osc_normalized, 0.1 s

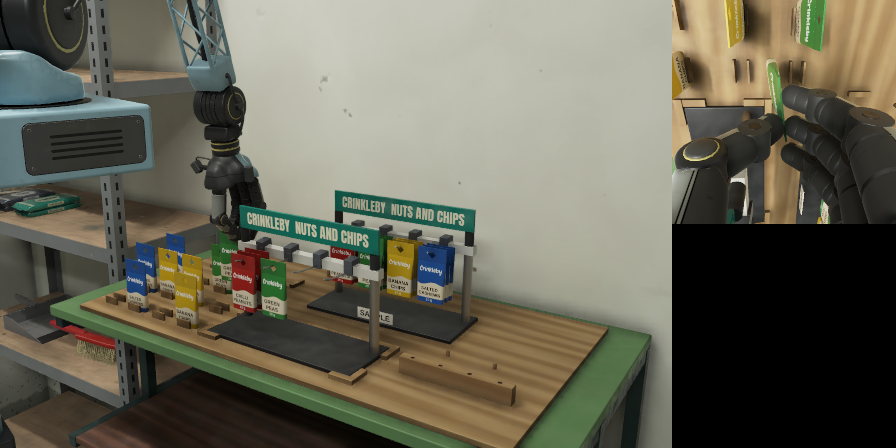R 577 381 190, 13 4 -99, 95 28 14, 0, tips 0 -11 176, 30 6 178, 0 10 179, -30 8 177. Camera -186 -925 614, 60 75 -26, 78 -62 0

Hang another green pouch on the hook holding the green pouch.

[-0.115, -0.038, 0.076, -0.003, -0.018, -0.004, 1.00, 0.000, 0.000, 0.000, 0.000, 0.000, 0.000, 0.000, 0.000, 0.000, 0.000, 0.000, 0.000]
